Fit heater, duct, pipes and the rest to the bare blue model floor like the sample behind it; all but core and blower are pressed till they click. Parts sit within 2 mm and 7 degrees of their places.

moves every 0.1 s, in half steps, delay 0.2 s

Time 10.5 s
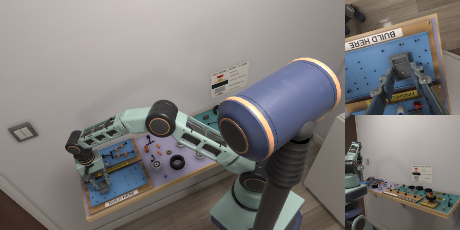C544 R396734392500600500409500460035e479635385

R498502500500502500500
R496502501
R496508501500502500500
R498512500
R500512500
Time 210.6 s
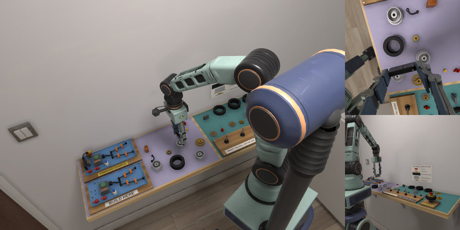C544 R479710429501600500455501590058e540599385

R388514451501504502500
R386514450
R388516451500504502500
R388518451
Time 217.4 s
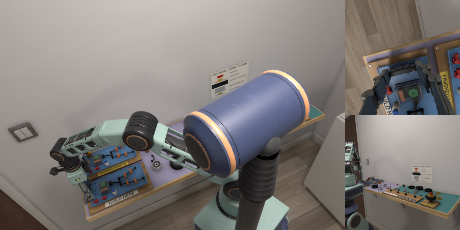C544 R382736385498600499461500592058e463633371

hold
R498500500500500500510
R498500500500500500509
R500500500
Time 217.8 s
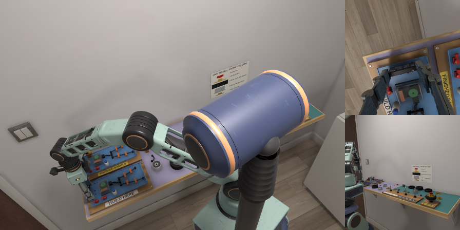C544 R382736385498600499461500592060e463633371

hold
R502492500
R501472502
R515456516
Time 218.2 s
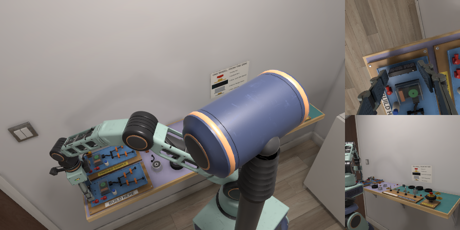C544 R382735385498600499461500592068e464632371

R547458546500502500500
R575470573500504498500
R586482586499506498500
R586492586499506498500
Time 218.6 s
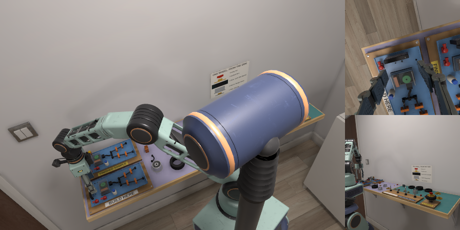C544 R391727394499600499462500593068e471624373

R586496586500506498500
R587498585502508499500
R586500586500508498500
R586502586500506498500
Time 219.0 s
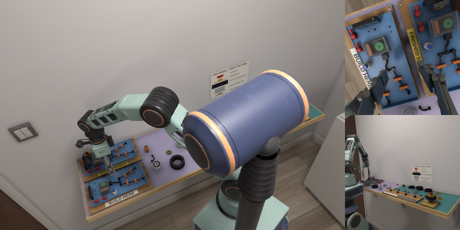C544 R410726413499600500467500594068e482616380

R588506589500506498500
R587508585500508498500e537490536
R585512584
R575514573500504498500
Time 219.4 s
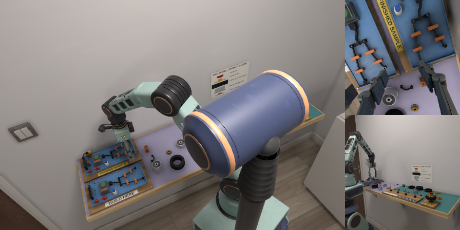C544 R429727433500600500472500596068e490613387

R556518557
R535518535
R515510516502502500500
R503502503
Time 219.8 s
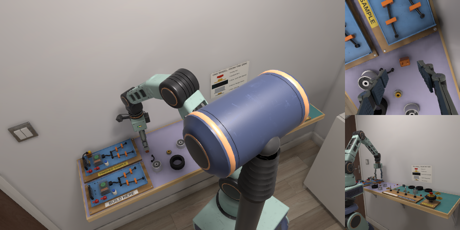C544 R442731445500600500474501597068e494613393

hold
hold
R490510498500500500469
R482524498500502500500
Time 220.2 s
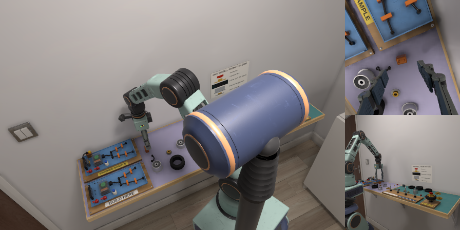C544 R442731446500600500475500597068e494613393

R484538498
R492542498
R499536498
R498526500
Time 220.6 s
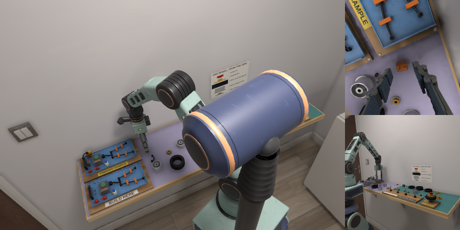C544 R440738445500600500476500597036e490616395

R500514500500500500500
hold
hold
hold
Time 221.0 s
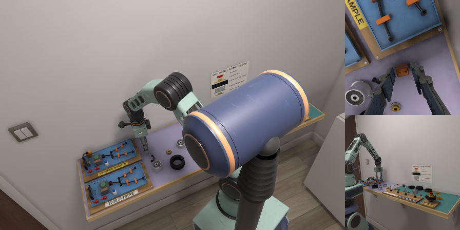C544 R440742445500600500476500597037e489618396

R500500500500500500476
hold
hold
hold
hold
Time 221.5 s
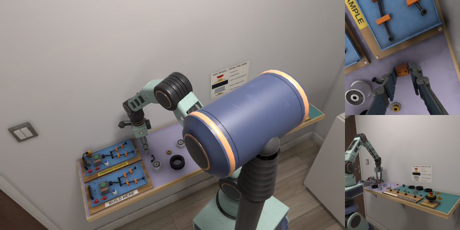C544 R440742445500600500476500597025e489618396

hold
hold
hold
R500486500
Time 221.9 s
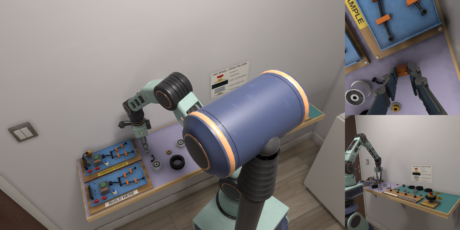C544 R440742445500600500476500597025e489618396

R500462500
R496432499
R491406494
R473412477499484498500
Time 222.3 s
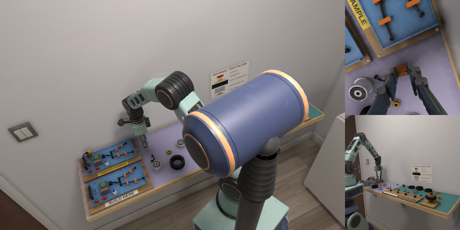C544 R439734445500600500476500597025e491615393

R440442451500456500500
R419472433500436500500
R418486431500426500500
R425492437498424500500
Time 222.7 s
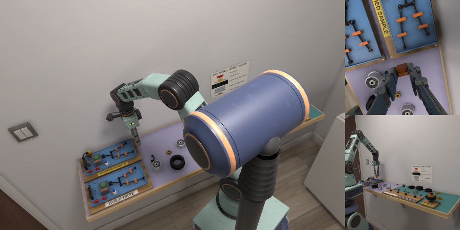C544 R428720436500600501450499587025e492612388

R428496442498424500500
R432496442500426500500
R432498442500426502500e476520505
R432498442498426501500
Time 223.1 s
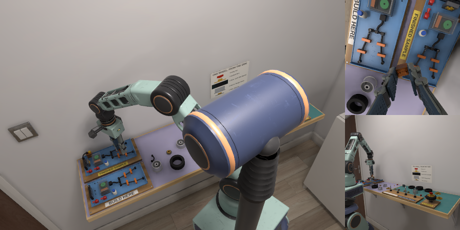C544 R412718422501600501411500545025e486616386

R430500442498426501500
R425504437500428502500
R418508431500428500500
R426524439500442500500
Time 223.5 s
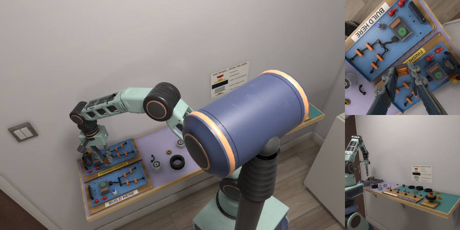C544 R397718409500600500400500491025e478622387

R443548454500464502500
R467558474500482502500
R486554488
R498536500
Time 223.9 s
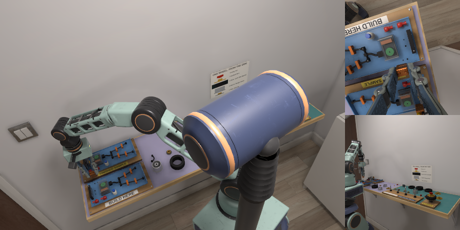C544 R384727399501600501408501461025e468633385

R502514500
R502502500
hold
hold
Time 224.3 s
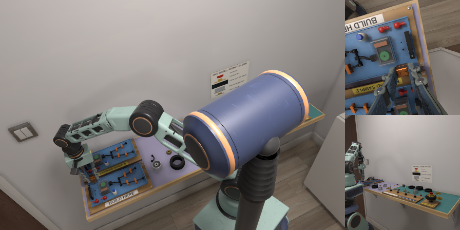C544 R384732398500600500408500461025e467634385

hold
R500504502
R500510502
R500512502
R500510500
R500510500
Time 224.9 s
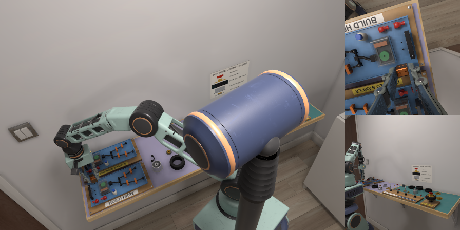C544 R384733399500600500408500461025e466635385

R500510500
R500508500
R502506500
hold
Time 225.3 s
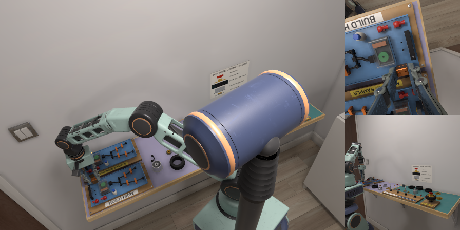C544 R384735399500600500408500461025e466635385

R504500499
R501500502
R499500506
R496500501
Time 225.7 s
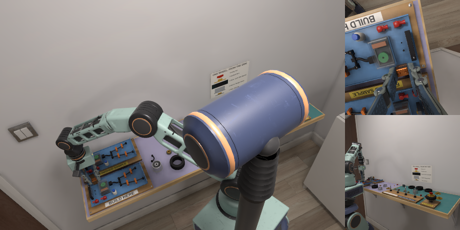C544 R384736399500600501408500461025e466635385

R497500497
R499502498
R502504499
R502506500
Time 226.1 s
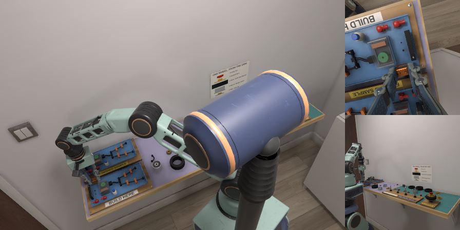C544 R384736399500600501408501461025e466636385

R502506500
R500508502
hold
hold
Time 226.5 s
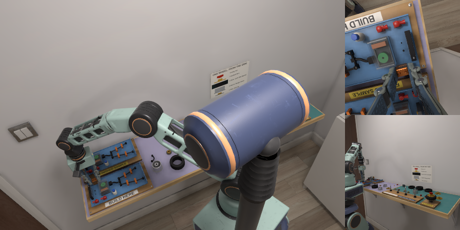C544 R384736399500600501408500461025e466635385

R502520500499500498500
R502532500
R504542499499500496500
R504548499
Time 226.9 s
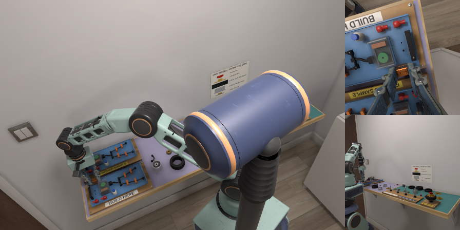C544 R384736399500600500408500461025e465636386

R504550499498500493500
R504548499
R502536500499500496500
R502522500499500498500
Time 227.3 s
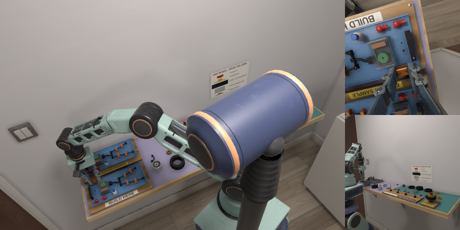C544 R384736399500600500408500461025e465637386

R502514500
R500508500500500500500
hold
hold
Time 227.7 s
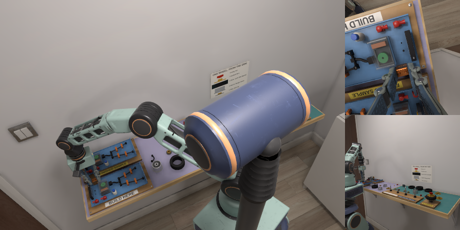C544 R384736399500600500408500461025e466636385

R500500500
hold
hold
hold
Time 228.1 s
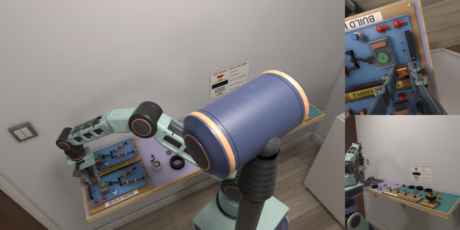C544 R384736399500600500408500461025e466636385

R500500500500500500510
R500500500500500500509
hold
hold
hold
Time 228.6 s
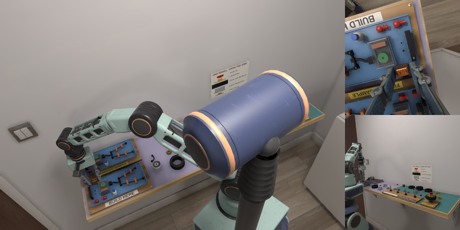C544 R384736399500600500408500461034e466636385

R500482500
R501460502
R526450519
R560454541
R584466561
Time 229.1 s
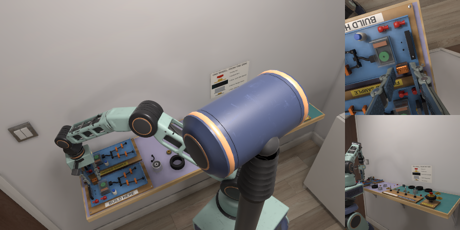C544 R385731399500600500408500461034e469632386

R595482568
R600496571
R604498572500498498500
R604498572
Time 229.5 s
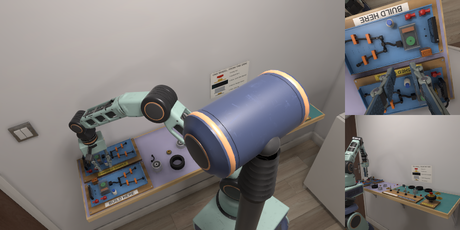C544 R403725412499600500408500461034e483619390

R602498572499498498500
R602500574
R602500574500498500500
R600502571500498500500e557484520
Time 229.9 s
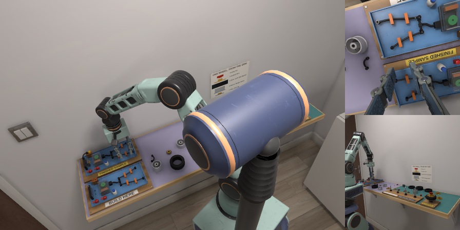C544 R426724428500600500409500459034e497612394

R602502572500498498500
R602504572
R600502571500498498500
R600504571500498500500
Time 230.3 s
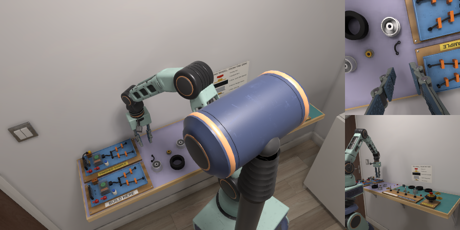C544 R448725445500600500409500458034e508609398

R602506574
R602506574500498500500
R602506572
R600506571500498498500
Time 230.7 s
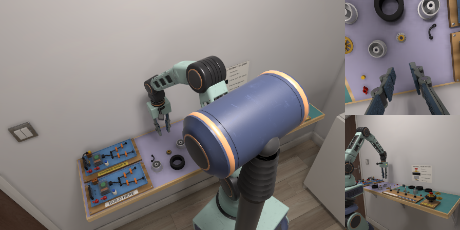C544 R470726461499600500410499457034e517609402

R602508572
R602508574
R602510572500498500500
R600512571e544526539
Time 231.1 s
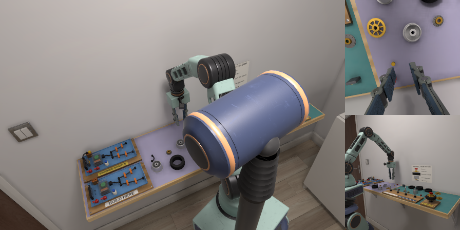C544 R492727476500600500410500456034e525612409

R597514568e544530541
R577514556
R554516540
R527512523
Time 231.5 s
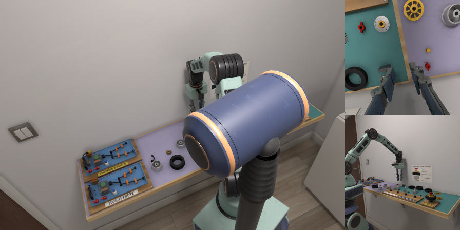C544 R514730492500600499411499455034e534618418

R510504509
hold
hold
R501514502500500500509
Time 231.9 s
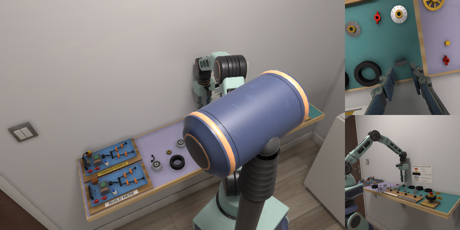C544 R519732496500600500411500455034e535620420

R503528503
R503536503
R502536500
R500532500
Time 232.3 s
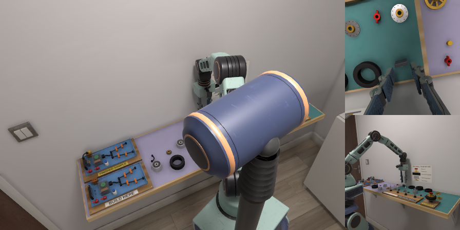C544 R520736496500600500411500455043e535622422

R500524500
R498512500
hold
hold
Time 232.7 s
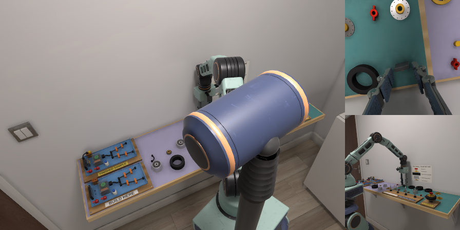C544 R520742496500600500411500455043e535624424

hold
R500500500500500500476
hold
hold
hold
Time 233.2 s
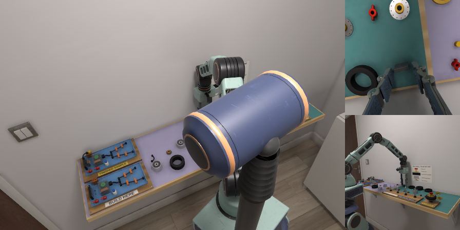C544 R520742496500600500411500455038e535624424

hold
hold
R500486500
R500458500
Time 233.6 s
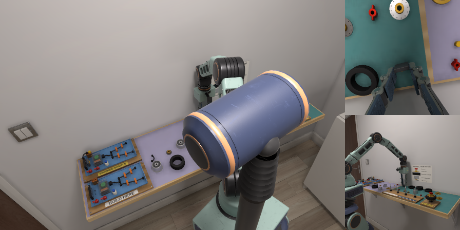C544 R520742496500600500411500455031e535624424

R497428497
R492402492
R467412474500506500500
R433448445500514500500
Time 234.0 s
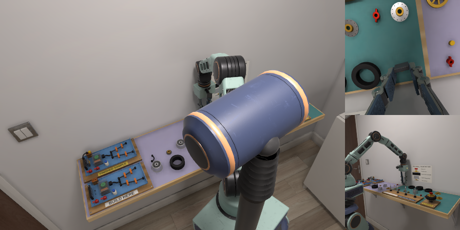C544 R519731496500600500411500455030e535618418

R407480424499522498500
R400490419499528498500
R402494421500530500500
R404496419500534502500
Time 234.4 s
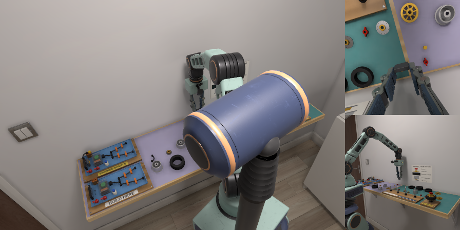C544 R504720483501600501406501466030e527610407

R400496419500538502500
R402498419498538500500
R404500421498540500500
R400500420500542502500e470494472
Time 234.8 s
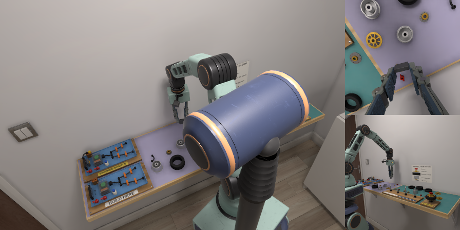C544 R482719465500600501400500492030e519606397

R400500420500544502500e469496474
R402502419500544500500e464500477
R402502421500544500500
R402502421500544500500
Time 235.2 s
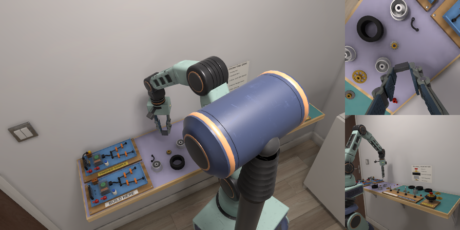C544 R461719448500600500403500523030e511605391

R400502420500546502500
R402504421500544502500
R402504421500544502500
R402506421500542500500
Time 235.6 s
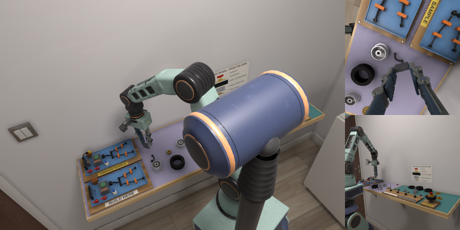C544 R439720430501600500416500554030e501607386

R402508419500540500500
R400508419501538502500
R402508421501536502500
R400510420500534502500
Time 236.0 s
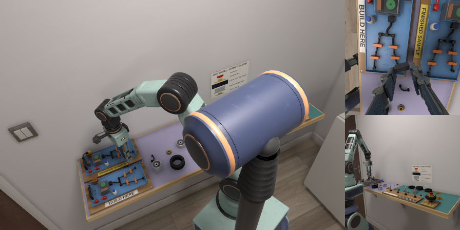C544 R418721412501600500436501577030e488612381

R405512424500530502500
R414514430500524502500
R429516444500516502500
R450518461500508502500
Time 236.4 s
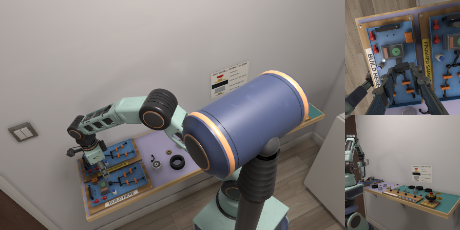C544 R397724395501600500456500590030e474622374

R472516479
hold
R498500500
hold
